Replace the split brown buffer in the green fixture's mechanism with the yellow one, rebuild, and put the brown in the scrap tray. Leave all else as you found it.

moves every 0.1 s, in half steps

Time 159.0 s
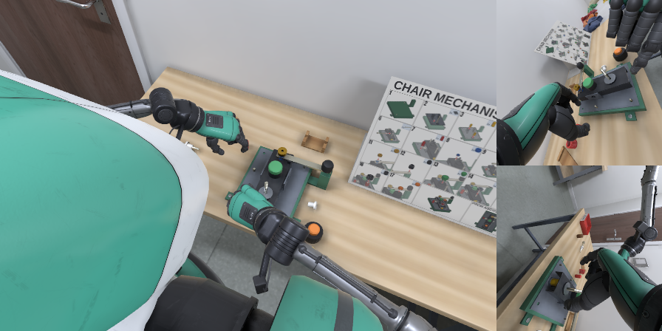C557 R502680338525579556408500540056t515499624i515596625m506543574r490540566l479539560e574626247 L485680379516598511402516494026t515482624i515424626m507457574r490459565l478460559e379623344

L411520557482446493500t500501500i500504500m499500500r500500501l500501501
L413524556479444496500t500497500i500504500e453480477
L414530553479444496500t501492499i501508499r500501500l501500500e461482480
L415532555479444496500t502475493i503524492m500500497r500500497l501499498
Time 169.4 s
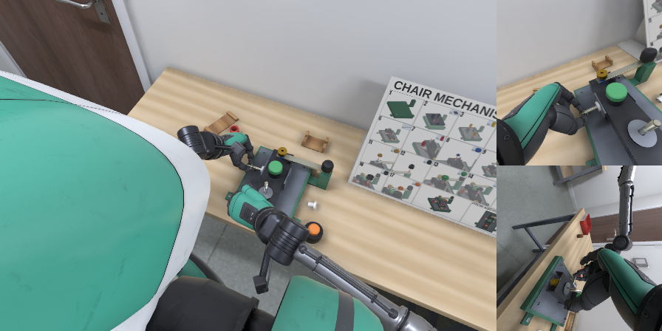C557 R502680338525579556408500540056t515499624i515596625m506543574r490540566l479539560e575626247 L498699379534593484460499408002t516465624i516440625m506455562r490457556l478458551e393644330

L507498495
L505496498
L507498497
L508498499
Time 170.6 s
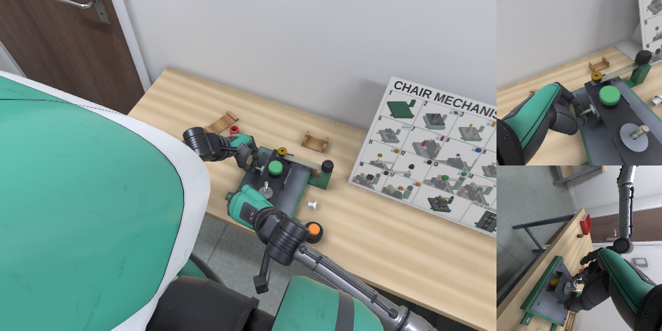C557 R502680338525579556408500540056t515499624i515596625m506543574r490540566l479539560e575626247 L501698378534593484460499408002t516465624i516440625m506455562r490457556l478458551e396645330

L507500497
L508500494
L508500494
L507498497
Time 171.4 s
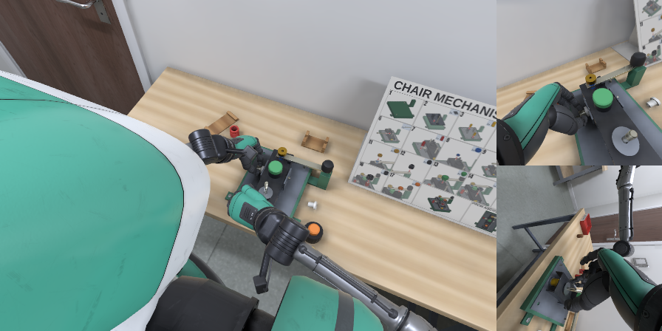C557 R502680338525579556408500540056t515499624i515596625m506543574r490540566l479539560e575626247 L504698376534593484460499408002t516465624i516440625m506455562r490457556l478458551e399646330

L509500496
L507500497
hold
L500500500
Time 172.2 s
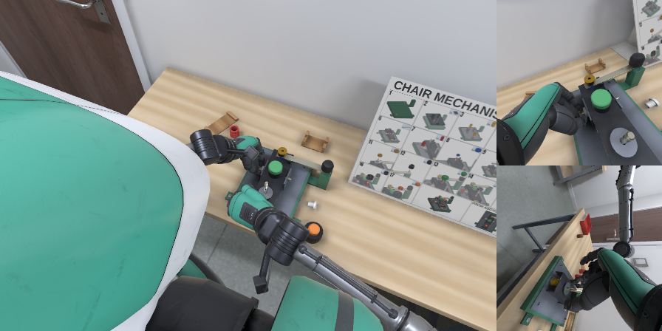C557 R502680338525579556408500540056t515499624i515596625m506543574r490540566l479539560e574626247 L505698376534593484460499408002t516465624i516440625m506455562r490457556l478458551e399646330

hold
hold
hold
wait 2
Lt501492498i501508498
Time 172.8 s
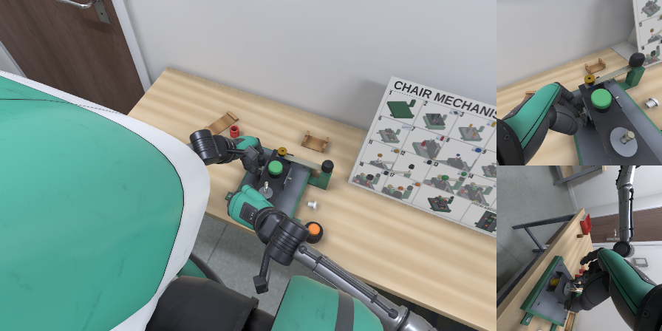C557 R502680338525579556408500540056t515499624i515596625m506543574r490540566l479539560e575626247 L505698376534593484460499408002t516465624i516440625m506455562r490457556l478458551e399646330

Lt499500500i500501500
Lt500501500i500499500
Lt500502500i500499500
Lt500502500i500499500
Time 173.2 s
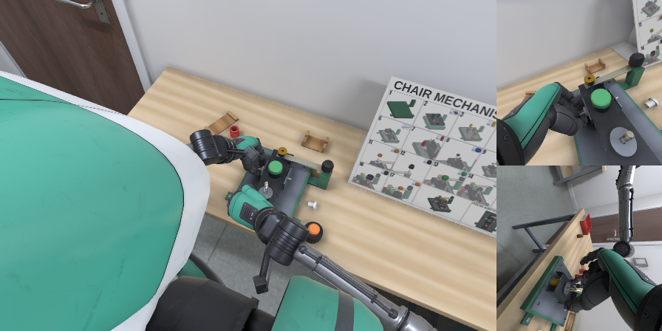C557 R502680338525579556408500540056t515499624i515596625m506543574r490540566l479539560e574626247 L505698376534593484460499408006t516467624i516437626m506455562r490457556l478458551e399646330

Lt500503500i500498500
Lt500509500i500491499m500501504r500502504l500501503
Lr500501504
Li499495500m500501508r500502507l501502506
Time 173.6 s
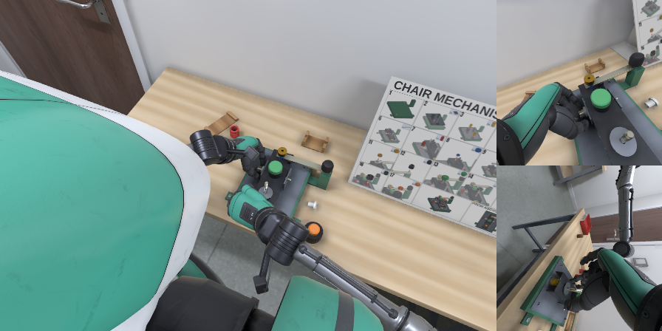C557 R502680338525579556408500540056t515499624i515596625m506543574r490540566l479539560e574626247 L505698376534593484460499408017t515475624i516429625m506456566r490458559l478459554e399646329

Lm500501507r500500504
L498490501t500502500m500500506r500500503l500500503
L496476502m500500502r500500502l500500502
L490466513501500502500i500499500m500500502r500500502
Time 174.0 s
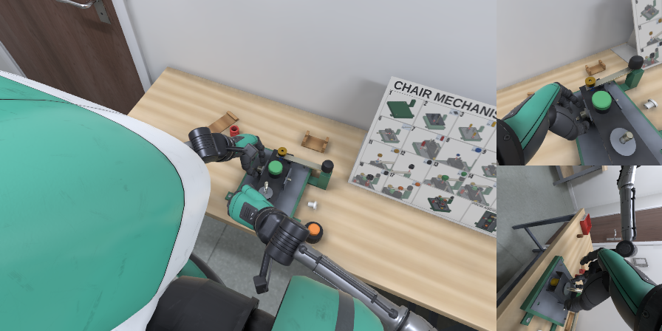C557 R502680338525579556408500540056t515499624i515596625m506543574r490540566l479539560e575626247 L504695376534593484460499408019t515477624i515429625m506457572r490459564l478460558e399646330

L483464530502500504500i500499500
L475476553502500505500r500501501l501500501
L469500573504502509500i500501500r500501501
L467514584505502511500i500501500r500501501
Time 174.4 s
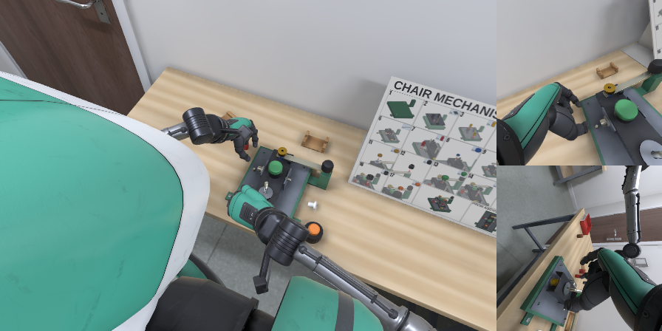C557 R502680338525579556408500540056t515499624i515596625m506543574r490540566l479539560e574626247 L498693388529595486459499409020t515477624i515428625m506457574r490460565l479461559e398642335

L467518584506500508500
L472514569505500507500
L479510551505500507500
L487506530
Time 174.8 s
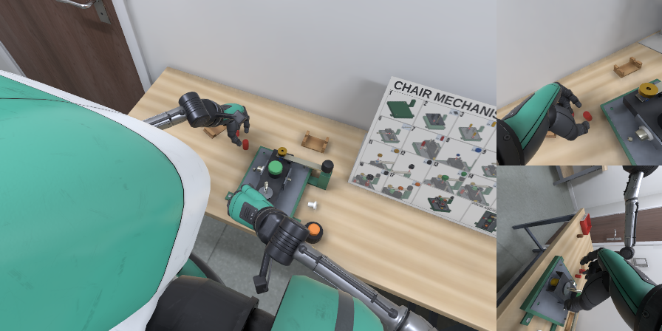C557 R502680338525579556408500540056t515499624i515596625m506543574r490540566l479539560e575626247 L493695402524597489459500409020t515477624i515428625m506457574r490460566l479461559e400639339

L495502513
hold
hold
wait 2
L501510497
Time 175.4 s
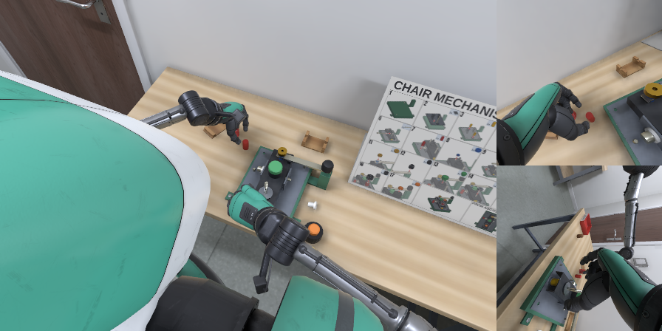C557 R502680338525579556408500540056t515499624i515596625m506543574r490540566l479539560e575626247 L493696403524597490459500409020t515477624i515428625m506457574r490460566l479461559e400639340

L505522496
L509534496
L511538495
L509534496
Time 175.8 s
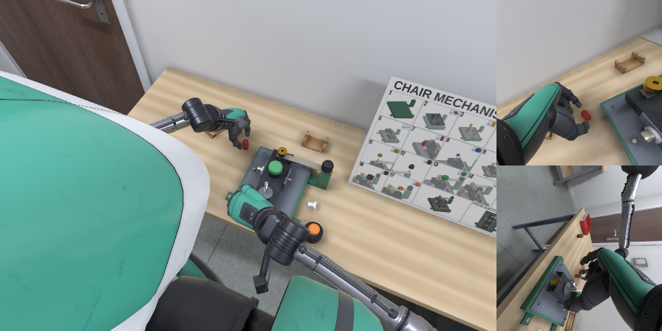C557 R502680338525579556408500540056t515499624i515596625m506543574r490540566l479539560e574626247 L494702402524597489459500409020t515477624i515429625m506457574r490460566l479461559e403640338

L505524498
L502512499
hold
hold
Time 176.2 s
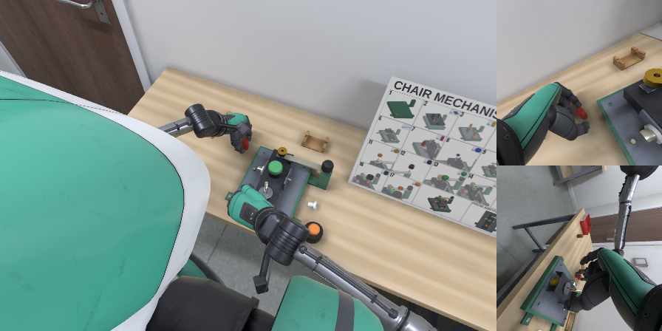C557 R502680338525579556408500540056t515499624i515596625m506543574r490540566l479539560e575626247 L495705402524597490459500409020t515477624i515429625m506457574r490460566l479461559e405641338

hold
Lt500496500i500505500
hold
Li500506500
Lt500497500i500506500
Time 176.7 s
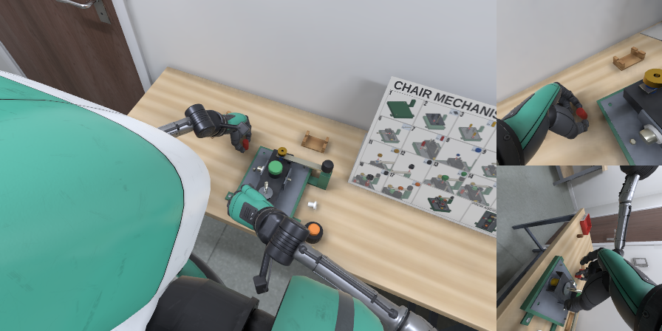C557 R502680338525579556408500540056t515499624i515596625m506543574r490540566l479539560e575626247 L495705402524597490459500409013t515474624i515434626m506457574r490460566l479461559e405641338

Lt499497500i500506500
Lt499497500i500506500
Lt500497500i501506500
Lt500496500i501506500
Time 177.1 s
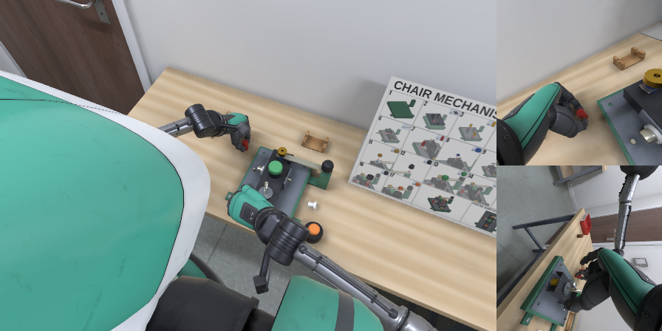C557 R502680338525579556408500540056t515499624i515596625m506543574r490540566l479539560e575626247 L495705402524597490459500409007t515471624i516440626m506457574r490460566l479461559e405641338

Lt500498500i500504499
Lt501492498i501509497m500500499r500500499l500500499
Lt502485496i503515494m500500497r500500497l500500497
Lt502483494i503516493
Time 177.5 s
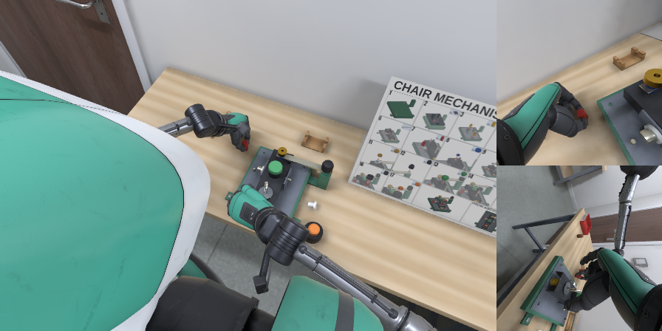C557 R502680338525579556408500540056t515499624i515596625m506543574r490540566l479539560e575626247 L495705402524597490459500409005t515470624i516443626m506457572r490460564l479460557e404641338

Lt502481494i503518493m500500497r500500497
Lm500500497r500500497l501499498
Li503517494m500500497l501499498
Lm500500497r500500497l500499498
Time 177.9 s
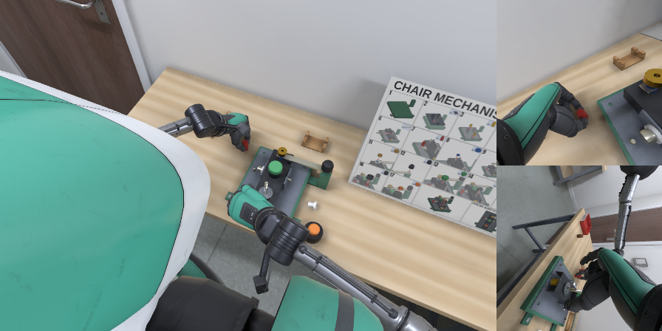C557 R502680338525579556408500540056t515499624i515596625m506543574r490540566l479539560e575626247 L495705402524597490459500409005t515469624i517442626m506457568r490460561l479460555e405641338

hold
L500490500t502483495m500500497r500499497l500500498
L500476500
L500458496i501518493m500500497l500499498e484488509
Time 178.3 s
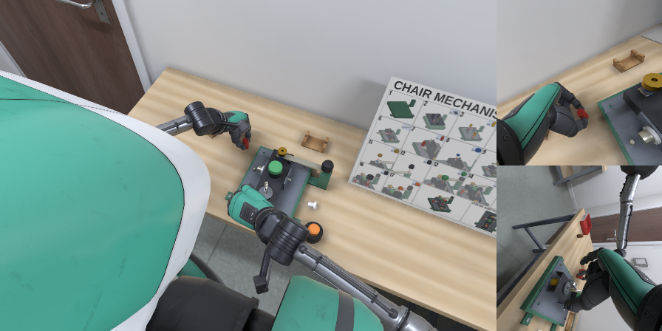C557 R502680338525579556408500540056t515499624i515596625m506543574r490540566l479539560e575626247 L495702401524597490459500409005t515469624i518442626m506456565r490459558l479459553e404641338

L503444483
L508448459m500499498r499499499
L511470427
L515488410
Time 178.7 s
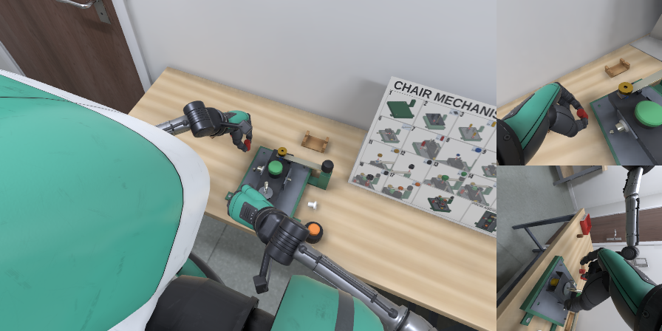C557 R502680338525579556408500540056t515499624i515596625m506543574r490540566l479539560e574626247 L497693391524597490460501409005t515470624i516442626m507456563r490458557l478458552e399641337

L518496411r500499499l500500499
L517502429
L519510454
L515514476
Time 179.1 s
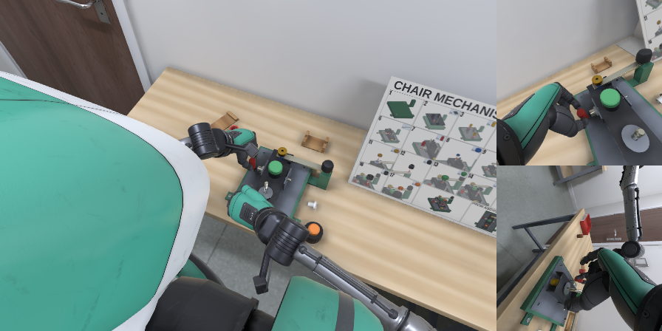C557 R502680337525579556408500540056t515499624i515596625m506543574r490540566l479539560e574626247 L501694378524597490460500409005t516470624i516442626m507455563r490458556l478458551e398645331

hold
hold
hold
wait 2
L501502502
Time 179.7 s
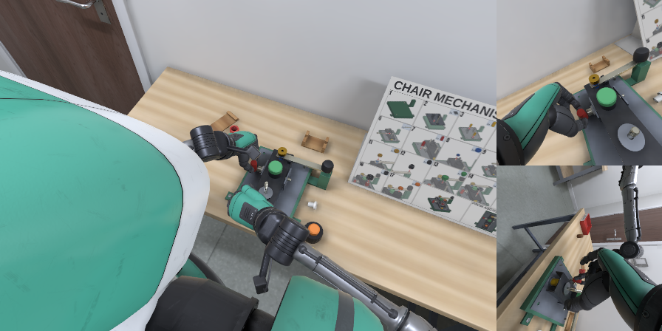C557 R502680338525579556408500540056t515499624i515596625m506543574r490540566l479539560e574626247 L501695377524597490459500409005t516470624i516442626m507455563r490458556l478458551e399645331

L502504505
L501506508
L501508506
L500510504
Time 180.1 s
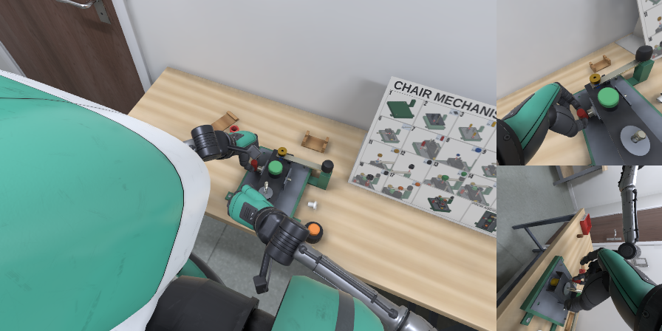C557 R502680338525579556408500540056t515499624i515596625m506543574r490540566l479539560e574626247 L501697379524597490459500409005t516470624i516442626m507455563r490458556l478458551e400645331

L501510502
L500510500
L500510500
L500512500
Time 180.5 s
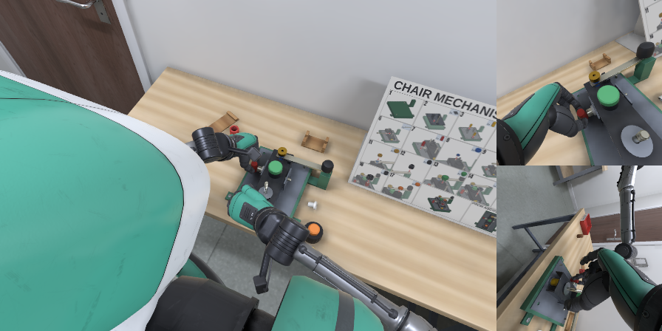C557 R502680338525579556408500540056t515499624i515596625m506543574r490540566l479539560e574626247 L501699379524597490459500409005t516470624i516442626m507455563r490458556l478458551e400645331

L500512500
L499512498e500498504
L497512499e500498504
L501500502500500500500
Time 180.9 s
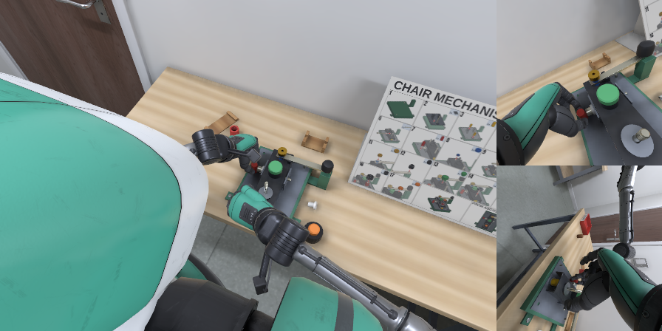C557 R502680337525579556408500540056t515499624i515596625m506543574r490540566l479539560e574626247 L501700379524596490459501409005t516470624i516443626m507455563r490458556l478458551e400645331

L500498500
hold
L500500500
hold
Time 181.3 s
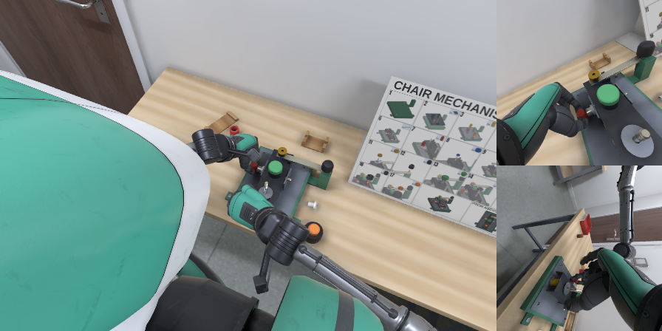C557 R502680338525579556408500540056t515499624i515596625m506543574r490540566l479539560e574626247 L501700379524596490459501409006t516470624i516443626m507455563r490458556l478458551e400645331

hold
L500498500499500503500
hold
L500498500t500482494i503517493r500499500
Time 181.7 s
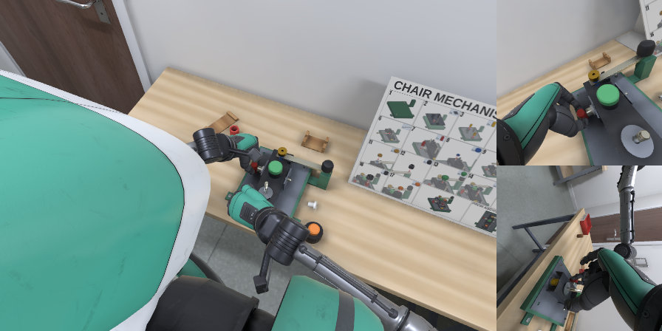C557 R502680338525579556408500540056t515499624i515596625m506543574r490540566l479539560e574626247 L501700379523597489459500409006t515470624i516443626m507455563r490457556l478458551e400645331

hold
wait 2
R517498503498512514500t500504500i501497500 Lt500486496i502513495
R535498509495524528500t500510500i501492500 Lt500495499i501504499
R551500512494534540500t500513500i500488500 Lt500501500i500499500
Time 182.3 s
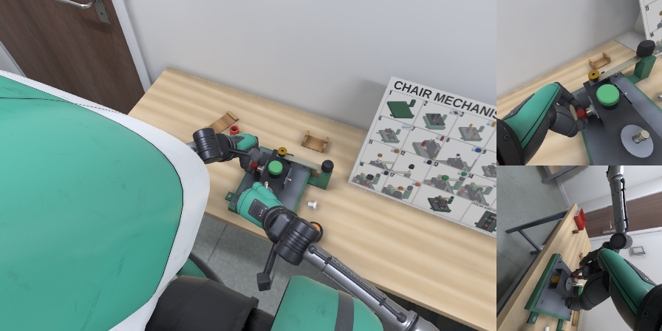C557 R507680339520583552414490550047t515505624i515590625m506543574r490540566l479539560e575624244 L501699379523597490459500409007t515470624i516442626m507455563r490457556l478458551e400645331

R561500514492542547500t500513500i500488500 Lt500501500i500499500
R566500515492546552500t500512500i500488500 Lt500502500i500499500
R566502516492546552500t500506500i500492500 L498496501t500502500i500498500
R565506517492544552500t500509499i500490499m500500499r500500499l500500499 L498482501t500505500i499493500m500500502r500501501l500501501
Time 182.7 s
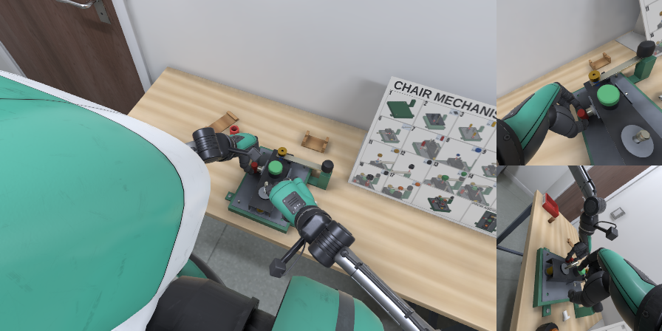C557 R520681341503591542444466576027t515518624i515576625m506543574r490540566l479539560e576622235 L501699379523597490459500409010t515473625i516439626m507455563r490457556l478458551e400645331

R562510516491546550500t500498500i500498500m499500500r500499500l500499500 L495466502t500501500i499496500m500502503r500500503
R560518517486550543500t500502500i500498500r500500501 L489452514t500505500i499492500m500501507r500500504l501502505
R557524521478552534500t501508499i501490499m500500499r500500499l501500500 L482452528t500509500i500489500m500500505r500501503l501501504
R555530526471554528500t502526494i503474493m501500497r500500497l501501498 L470474555t500510500i500488500m500500503r500503504
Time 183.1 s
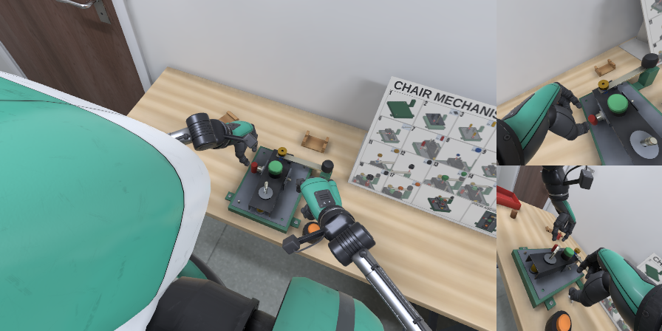C557 R532685345489594532486466593016t516524623i516567625m506543573r490540566l479539559e573625231 L499690383523597490459500409023t515480625i515428626m507456569r490458560l478460555e398643334

R552536527467556525500t499500500i499500500m500500501r500501500l500501500 L462500578t500506500m500500502r500503504l500500502
R552542527466556522500t499492502i498510502m500500502r500500501l500500501 L456514594m500500504
R549544526466554522500 L456518594i500499499m500500504r500500502l500500502
R543540523470548520500 L457518591r500500502
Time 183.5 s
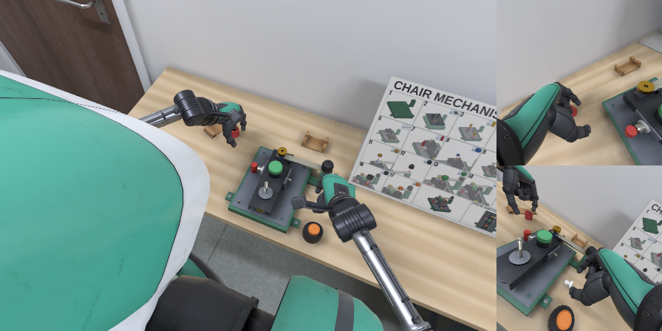C557 R542694350481597515528491596020t515522624i515571625m506543574r490540566l479539560e567634237 L490693402523597489459499409029t515484625i515423625m507457573r490460564l478460557e397639339

R534530518476538515500i500502500 L461514585t500499500l500500502
R519516509485520506500 L470512566r500500502
L478508545
R500500500 L489504520l501500501
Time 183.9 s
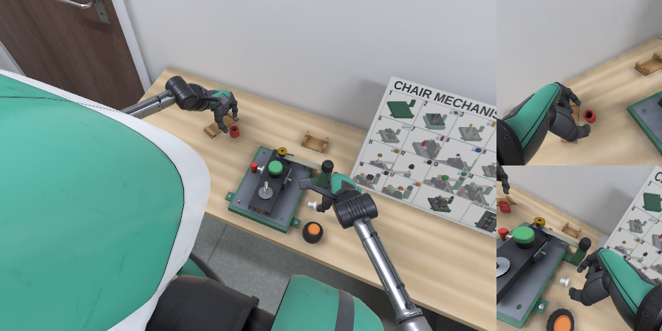C557 R545697351478597509540501592022t515521625i515572625m506543574r490540566l479539560e565637241 L484695415523597489459499409029t515484625i515423625m507457574r490460566l478460559e399635343

R497498499502500499500 L496500506
hold
R500500500
hold
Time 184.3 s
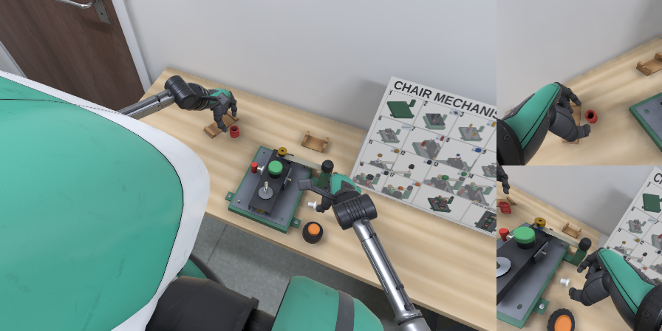C557 R545697351478597509540500592022t515521625i515572625m506543574r490540566l479539560e564638241 L484695415523597489459500409029t515484625i515423625m507457574r490460566l479460559e399635343

hold
hold
L504510498
L507522497
L511532495
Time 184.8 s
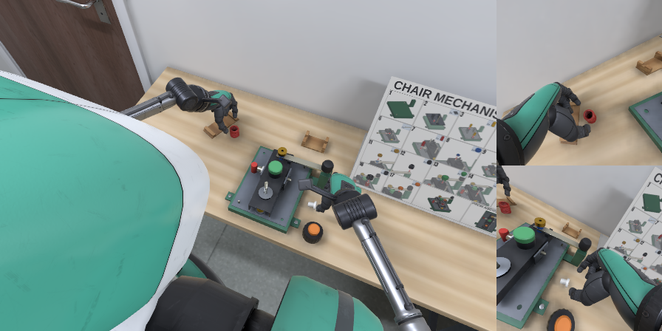C557 R545697351478597509540500592022t515521625i515572625m506543574r490540566l479539560e564638241 L485697415523597489459500409029t515484625i515423625m507457574r490460566l479460559e400636342

L514536496
L510534498
L507526497
hold
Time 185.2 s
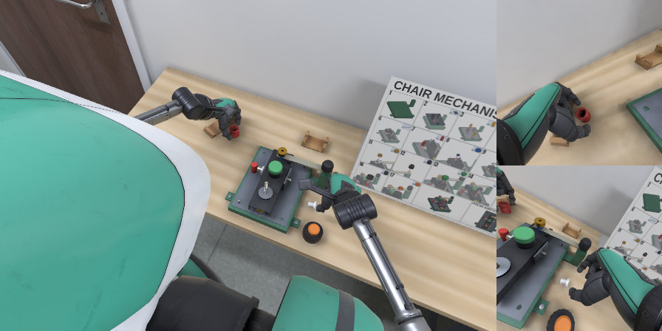C557 R545697351478597509540500592022t515521625i515572625m506543574r490540566l479539560e564638241 L487704414523597489459500409029t515484625i515423625m507457574r490460566l479460559e404638342

hold
L500500500
L500500500
Lt500497500i500502500
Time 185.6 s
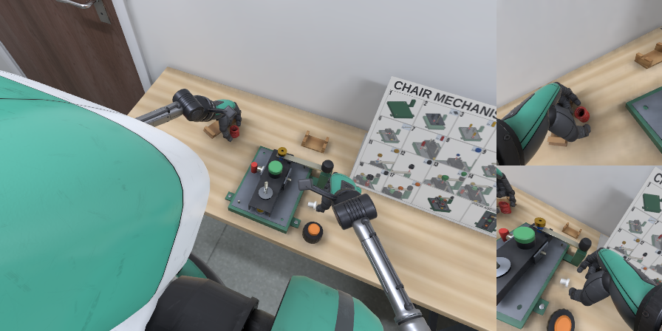C557 R545697351478597509540500592022t515521625i515572625m506543574r490540566l479539560e564638241 L487705414523597489459500409029t515484625i515423625m507457574r490460566l479460559e404638341

Lt500495500i500504500
Lt500495500i500504500
Lt500495500i500504500
Lt500496500i500504500
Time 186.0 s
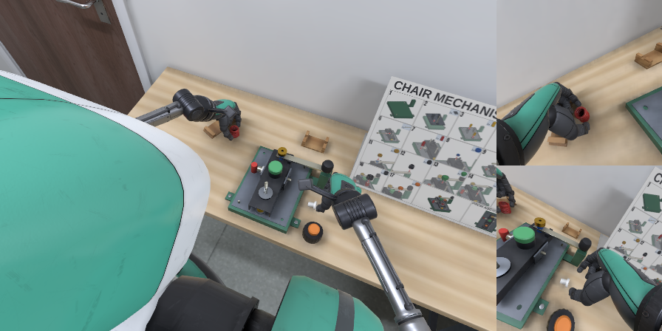C557 R545697351478597509540500592022t515521625i515572625m506543574r490540566l479539560e564638241 L487705414523597489459500409021t515478625i515427625m507457574r490460566l479460559e404638341

Lt500496500i500504500
Lt500495500i500504500
Lt500495500i500504500
Lt500495500i500504500
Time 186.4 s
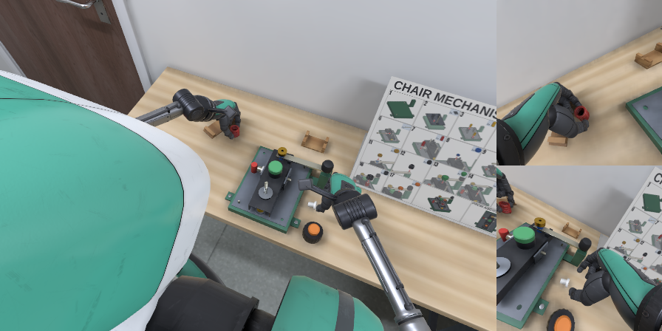C557 R545697351478597509540500592022t515521625i515572625m506543574r490540566l479539560e564638241 L487705414523597489459500409014t515473625i515431625m507457574r490460566l479460559e404638341

Lt500499499i500499500
Lt500495498i500504499r500499499
Lt500491497i501508498m500500497r500500497l500500498
Lt501489497i502512497
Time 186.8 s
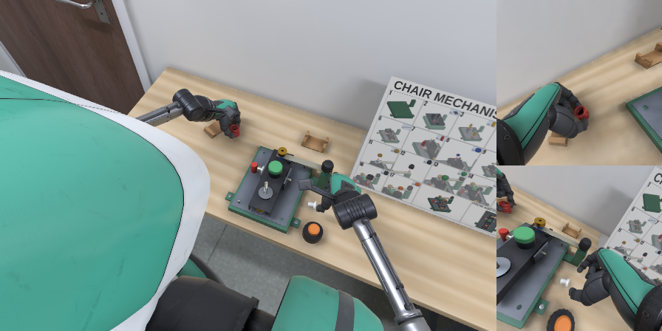C557 R545697351478597509540500592022t515521625i515572625m506543574r490540566l479539560e564638241 L487705414523597489459500409012t515471624i515432625m507457573r490460565l479460559e404638341

Lt501490498m500500497r500500497l501500497
Lm500500497r500500497
Li501510498m500500497r500500497l501500498
Lm500500497r500500497l500500498
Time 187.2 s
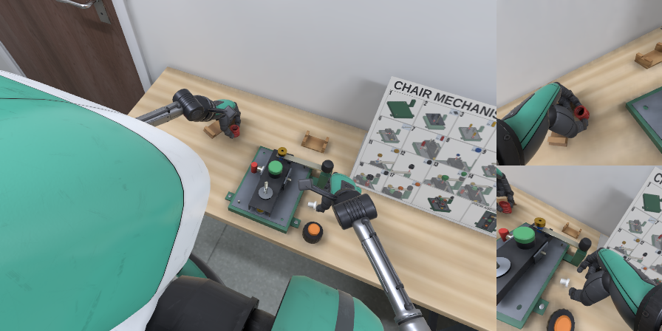C557 R545697351478597509540500592022t515521625i515572625m506543574r490540566l479539560e564638241 L487705414523597489459500409012t515471624i516433625m507457569r490460562l479460556e404638341

L500496500m500500497r500500497l500500498
L500482500
L499464498m500500497r500499497l500499498
L503442492
